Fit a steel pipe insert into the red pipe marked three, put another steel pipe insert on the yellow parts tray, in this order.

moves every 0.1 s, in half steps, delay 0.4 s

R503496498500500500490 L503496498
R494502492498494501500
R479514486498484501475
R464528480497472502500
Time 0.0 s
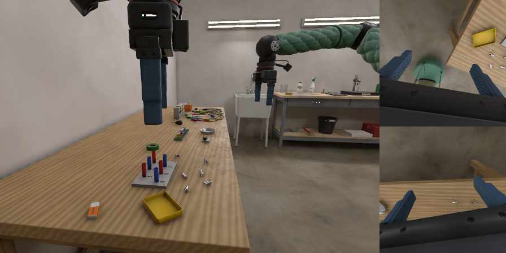C514 R577529466500600500507500400110e698458502 L491514324500600500493500600110e565479223

R453536473497466502488
R448540469496462505500
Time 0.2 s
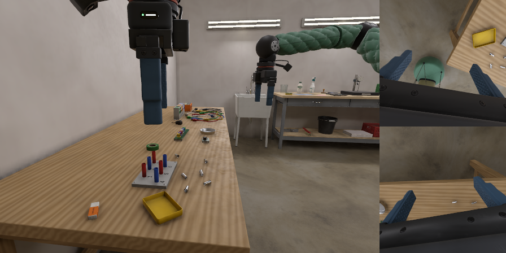C514 R577529466500600500507500400101e698458502 L491514324500600500493500600110e565479223

R447540468496460505493
R450540468495460504500
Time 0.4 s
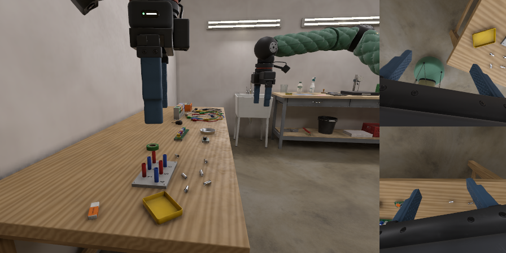C514 R574531464500600499515499401085e695460504 L491514324500600500493500600110e565479223

R451540470495462504492e417572527
R450542468496462505500
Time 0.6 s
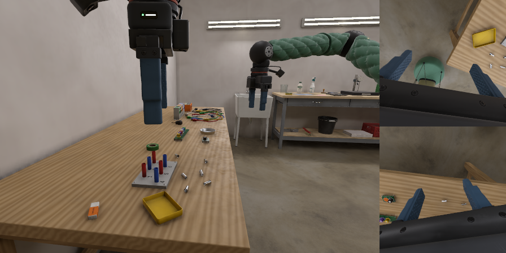C514 R568536462499600497528498404073e689465508 L491514325500600500493500600110e565479224

R451540470496462505500e420584521 L503498498
R455540472495464504493e427570514
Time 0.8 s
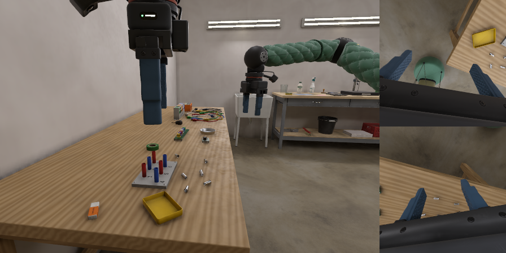C514 R562540459498600496541497409066e681472511 L491514325500600500493500600110e565479224

R460536478495468504500e439512497
R464530477496470505492e446454479
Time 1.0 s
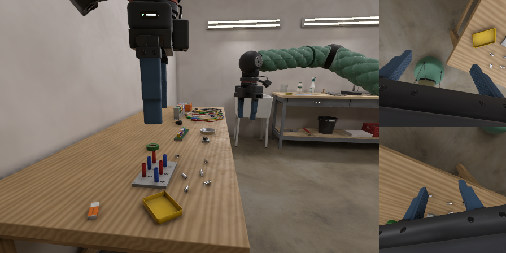C514 R557545456498600494554496416058e674479514 L491514324500600500493500600110e566479223

R462530474496468505500e441430470
R457538470496464505493e427452471
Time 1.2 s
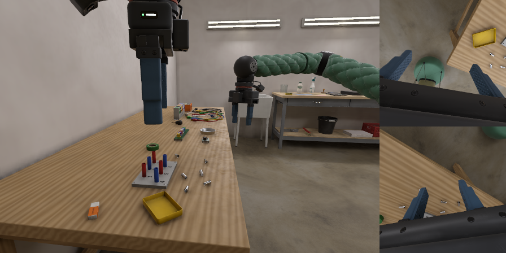C514 R551550452497600492565496424051e667486516 L491514324500600500493500600110e566479223

R452544471495462504500e420478476
R451548472495460504500 L501498502
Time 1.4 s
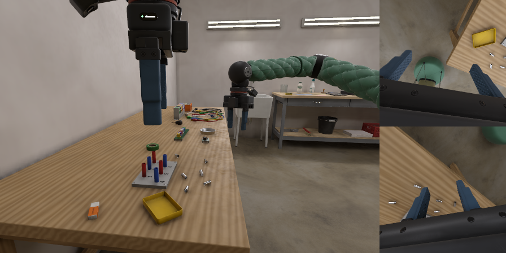C514 R547554451498599490573495432043e661489516 L491514325501600500493501600110e566479223

R452546474495462506500
R452546471495460506500
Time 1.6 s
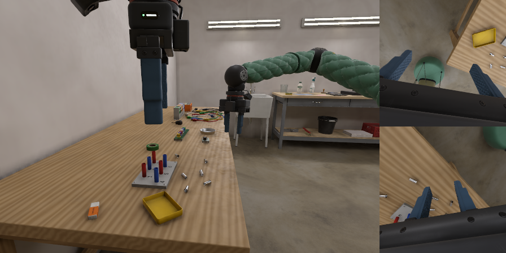C514 R543557448497599489581495441036e656482513 L491514324500600500493500600110e566479223

R454544470496460505500 L505496496
R453544468496462505500
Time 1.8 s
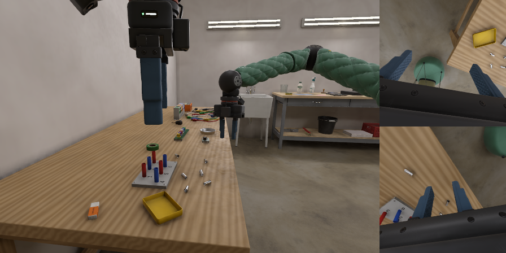C514 R537563445498599487588495453036e649480511 L491514324500600500493500600110e566479223

R450544468495462504500
R448546469495462504500
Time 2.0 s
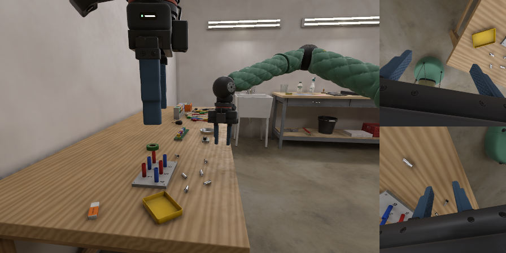C514 R532568442499599485594496467036e643479509 L491514325501600500493501600110e565479223

R453540473496468505500
R462530477496474505500
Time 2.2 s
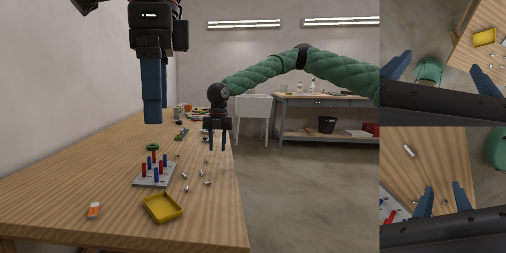C514 R527573439500599483598497481036e635479507 L491514325500600500493500600110e566479223

R476518483497484502500
R489508489498490501500
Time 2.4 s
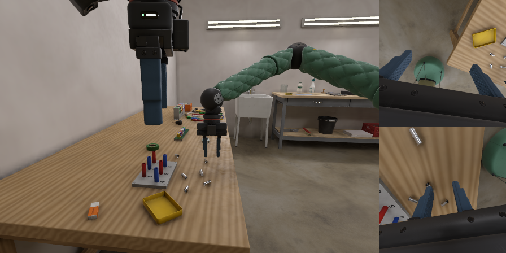C514 R521578436501598482600498495036e627478504 L491514324500600500493500600110e566479223

R495500494
R498498497
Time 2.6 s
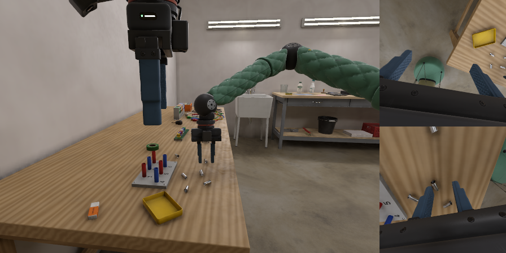C514 R516583434502598481600499506036e620479500 L491514325501600500493500600110e566479223

hold
hold
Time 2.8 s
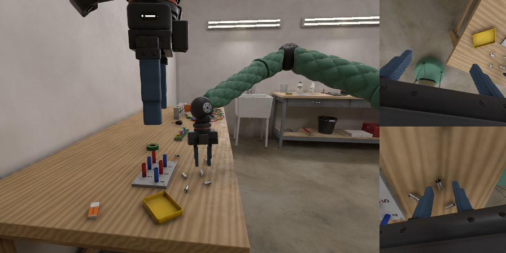C514 R514585432503598480599499511036e616479499 L491514325500600500493500600110e566479223

R502496499
hold
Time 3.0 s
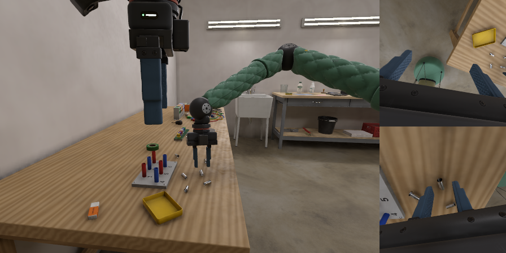C514 R513585432503598480599500513036e615480498 L491514324500600500493500600110e566478223

hold
hold
hold
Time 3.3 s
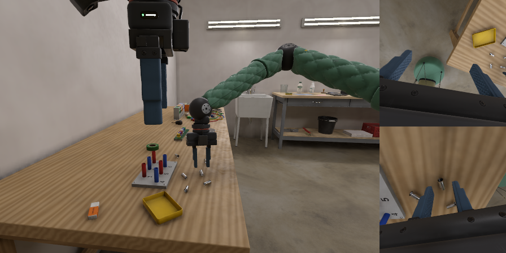C514 R513586432503598480599500513036e615480498 L491514324500600500493500600110e566479223

R506492498
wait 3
R500506497500498500500
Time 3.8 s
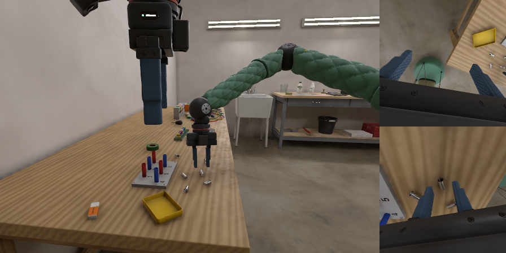C514 R513586432503598480599500512036e615480498 L491514325500600500493500600110e566479223

R498516497
R498520497
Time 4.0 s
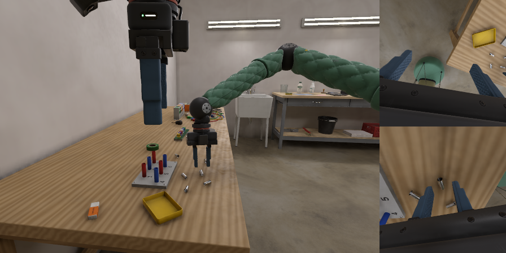C514 R513585432503598480599500512036e615479498 L491514325500600500493500600110e566479223

R499518496
R502514493
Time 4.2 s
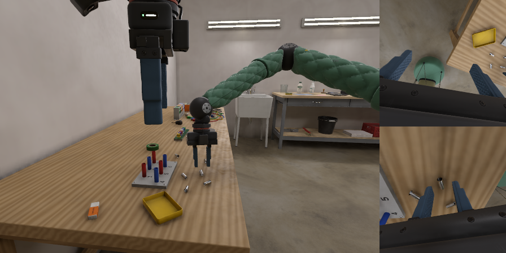C514 R513585432503598480599500512036e615479498 L491514325500600500493500600110e566479223

R504510495
R503504498
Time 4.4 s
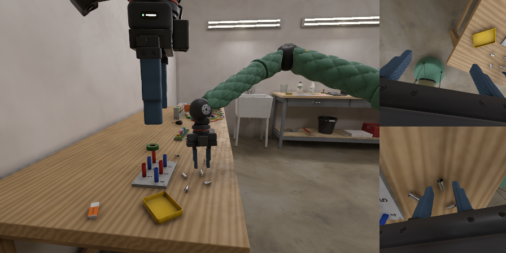C514 R513586431503598480599500513036e614480497 L491514325500600500493500600110e566479223

hold
hold
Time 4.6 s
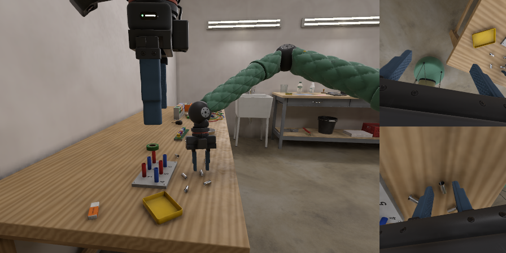C514 R512589431503598480599500513036e613481497 L491514325500600500493500600110e566479223

R503496498501500502464
hold
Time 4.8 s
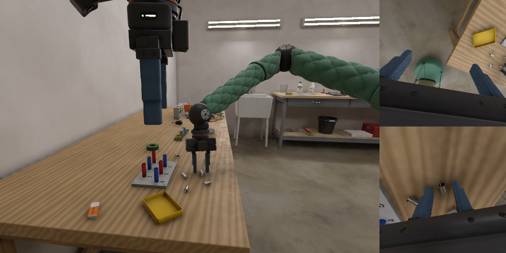C514 R512591431503598480599500513036e612481497 L491514325500600500493500600110e566479223

R503496498500500500500
hold
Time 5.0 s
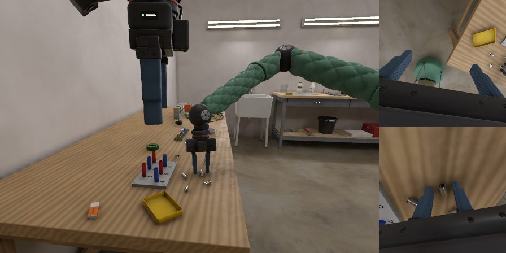C514 R512591431503598480599500513036e612481497 L491514325500600500493500600110e566479223

hold
hold
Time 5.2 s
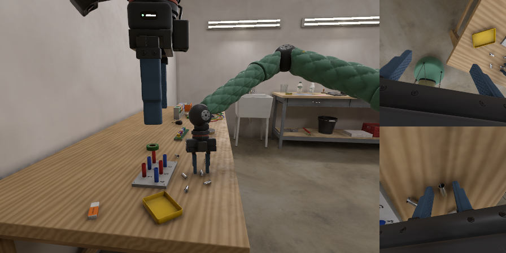C514 R513591431502598480599500513030e612481497 L491514325500600500493500600110e566479223

hold
hold
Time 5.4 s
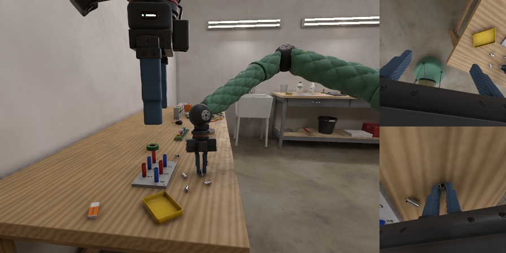C514 R513591431503598480599500513013e612481497 L491514324500600500493500600110e566479223

R500476500504498505500
R498458501509494508500
R494448502515488513500
R490450503522482518500
R486452505527480522500
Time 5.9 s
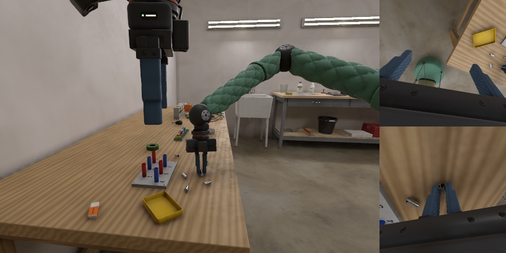C514 R513591431503598480599500513013e612481497 L491514325500600500493500600110e566479223

R485454507527480522500
R481458508527480522500
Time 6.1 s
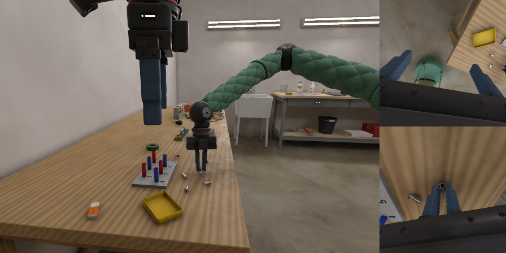C514 R512589431501598481599502514013e613479497 L491514325501600500493500600110e566479223

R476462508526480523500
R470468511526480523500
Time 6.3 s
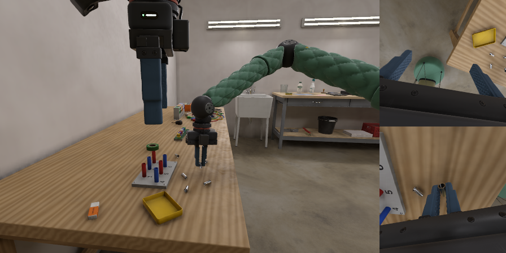C514 R511583431495599489597507522013e614475496 L491514324500600500493500600110e566479223

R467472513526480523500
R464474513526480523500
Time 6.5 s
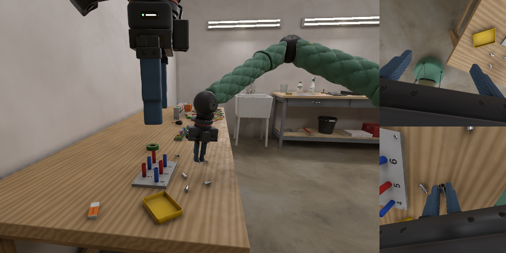C514 R509578432487599499595512530013e615470494 L491514324500600500493500600110e566479223

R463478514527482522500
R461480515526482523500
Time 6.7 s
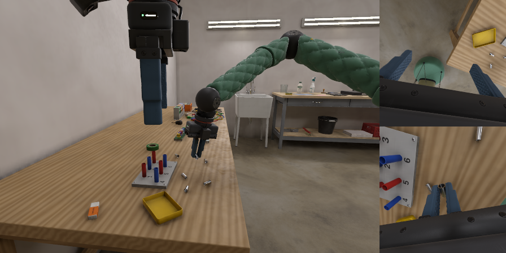C514 R506575433479598506591517538013e615467492 L491514325500600500493500600110e566479223

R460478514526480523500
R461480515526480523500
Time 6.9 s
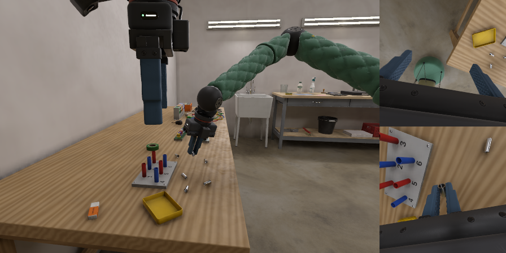C514 R504573435473595512588520544013e615463490 L491514325500600500493500600110e566479223

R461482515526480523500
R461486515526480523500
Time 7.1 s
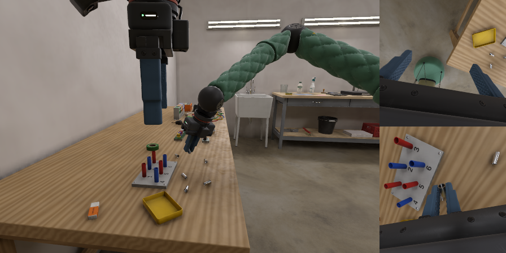C514 R499570436462590520581522554013e614461488 L491514325500600500493500600110e566479223

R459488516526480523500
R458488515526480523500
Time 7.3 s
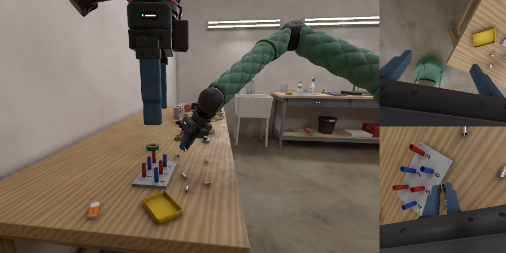C514 R494568438453585525575523562013e613459486 L491514324500600500493500600110e566479223

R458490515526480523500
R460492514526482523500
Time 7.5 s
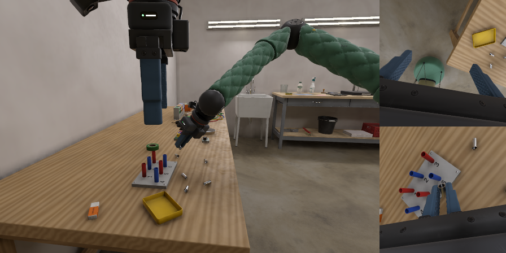C514 R490567440445578529569523569013e612458485 L491514325500600500493500600110e566479223

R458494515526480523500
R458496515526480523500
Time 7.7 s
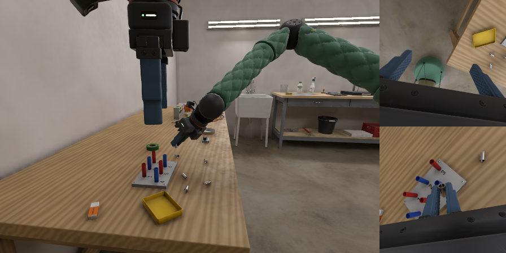C514 R486566441439573531563522574013e610459484 L491514325500600500493500600110e566479223

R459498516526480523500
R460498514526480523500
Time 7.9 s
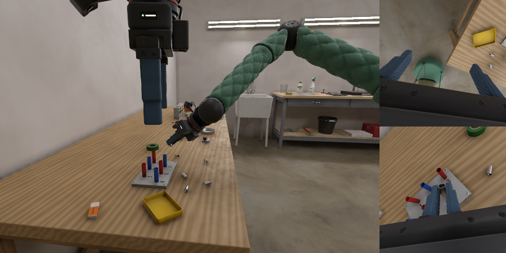C514 R480565443429563532554519582013e609460484 L491514325500600500493500600110e566479223

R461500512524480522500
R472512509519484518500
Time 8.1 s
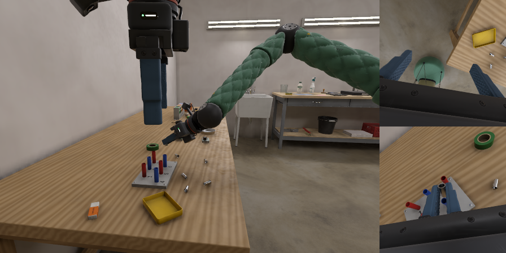C514 R476565445422553533547515587013e607463484 L491514325500600500493500600110e566479223

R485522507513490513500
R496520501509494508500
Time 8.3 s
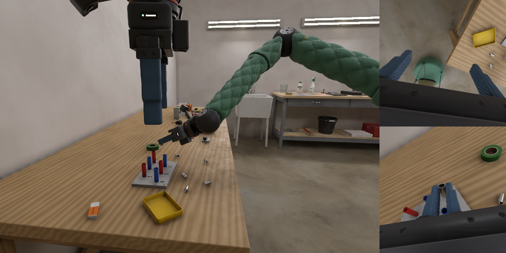C514 R471566447416544532539510591013e605467485 L491514325500600500493500600110e566479223

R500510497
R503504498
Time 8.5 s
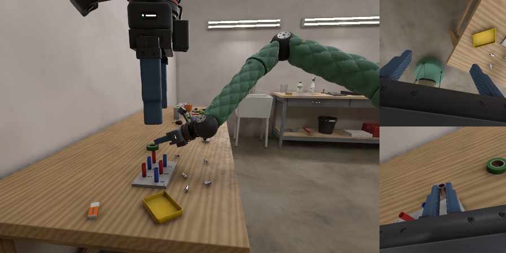C514 R466566448411535529532504595013e603471486 L491514325500600500493500600110e566479223

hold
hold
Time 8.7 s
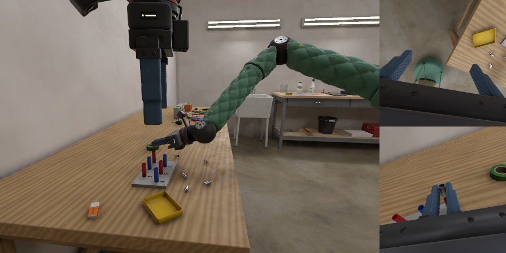C514 R464569449408529527528501596013e602475487 L491514325500600500493500600110e566479223

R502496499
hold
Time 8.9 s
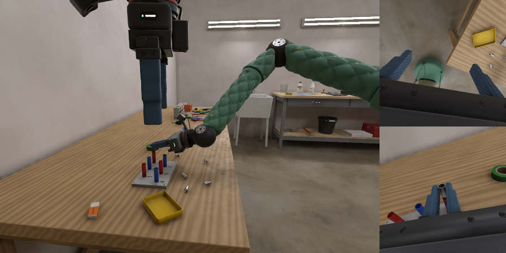C514 R464570449407527526527500596013e601476487 L491514325500600500493500600110e566479223

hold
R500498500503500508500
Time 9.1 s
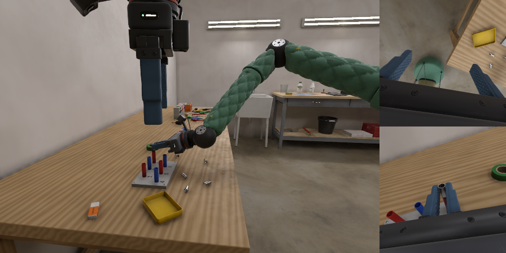C514 R464571449407527526527500596013e601477487 L491514324500600500493500600110e566478223

R498502501505500514500
R497504502507500512500
R497502500505500509500
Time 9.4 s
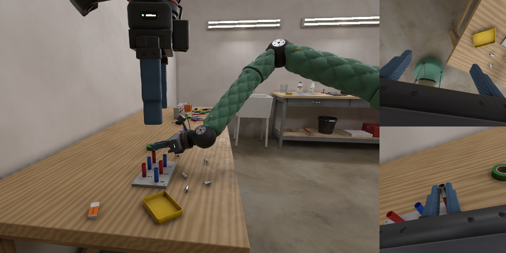C514 R464571449407527526527500596013e601477487 L491514325500600500493500600110e566479223

R500500497502500506500
R503502498
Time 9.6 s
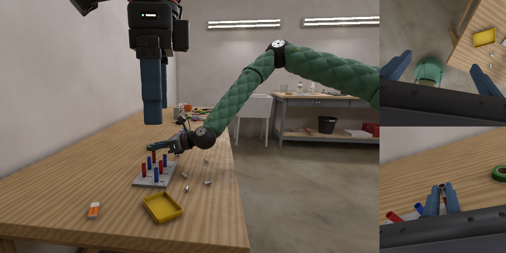C514 R464571449407524527527499596013e600477487 L491514324500600500493500600110e566479223

R504502499
R504504499
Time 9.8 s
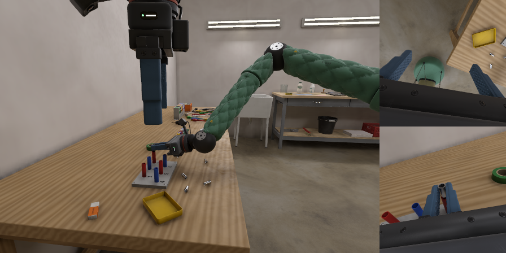C514 R463572450406520527527498596013e599480488 L491514325500600500493500600110e566479223

hold
hold
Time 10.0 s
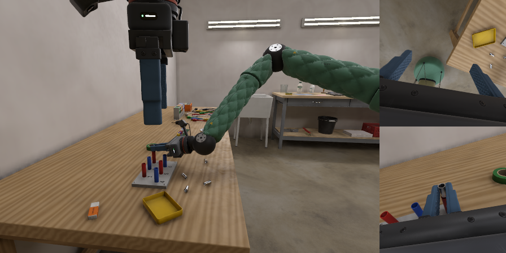C514 R463573450406518527527498596013e598481487 L491514325500600500493500600110e566479223

R502498499
hold
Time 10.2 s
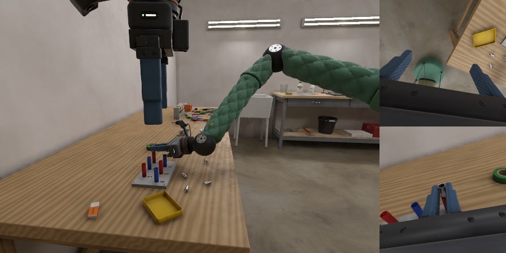C514 R463573450405517527527498596013e598482488 L491514324500600500493500600110e566478223

hold
hold
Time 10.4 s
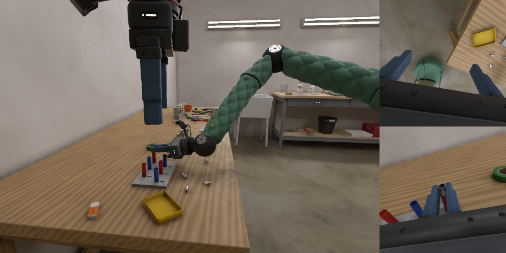C514 R463574450405518527527498596013e598482487 L491514325500600500493500600110e566479223

R502494499500500500510
R502494499500500500506
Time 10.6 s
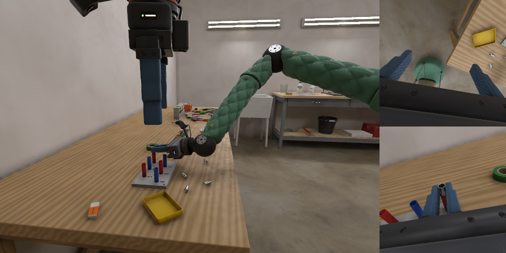C514 R463574450405518527527498596013e598482487 L491514325500600500493500600110e566479223

hold
hold
R503494498
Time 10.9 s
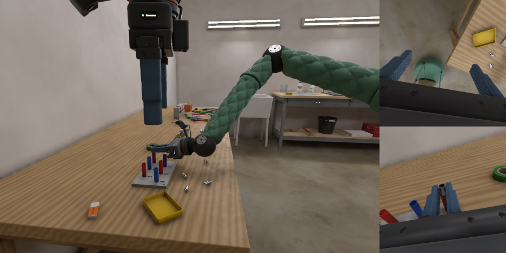C514 R463574450405518527527498596013e598482487 L491514325500600500493500600110e566479223

R503492498
R503490498500500500481
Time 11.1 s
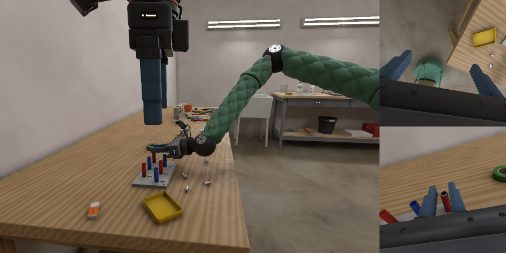C514 R463574450405518527527498596023e598482487 L491514325500600500493500600110e566479223

hold
hold
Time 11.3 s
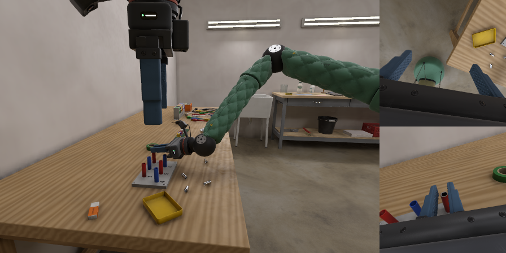C514 R463574450405518527527498596019e598482487 L491514325500600500493500600110e566479223

hold
R503498498
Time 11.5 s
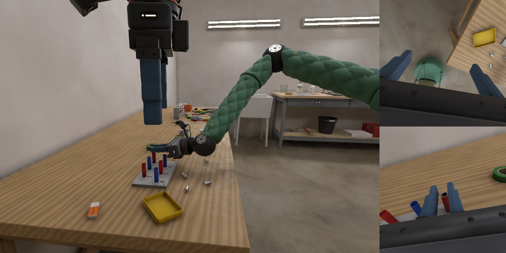C514 R463574450405518527527498596008e598482487 L491514325500600500493500600110e566479223

R503502498
R502504499
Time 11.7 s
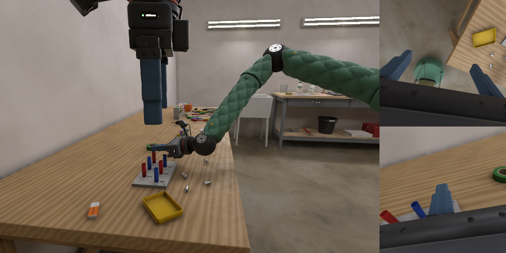C514 R463573449405518527527498596000e598481487 L491514325500600500493500600110e566479223

R502506499
hold
R504504499
